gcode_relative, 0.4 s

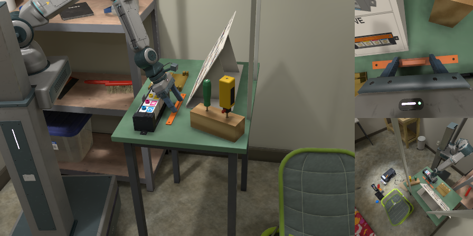R -2 -589 25, -12 -48 -87, -97 23 0, 78. Base. Camera -1382 -698 856, 84 7 -54, 4 -100 -6

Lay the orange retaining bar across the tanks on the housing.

G91 G1 X-0.3 Y-0.1 Z-1.2 A-0.2 B-0.3 C0.2 S53.6
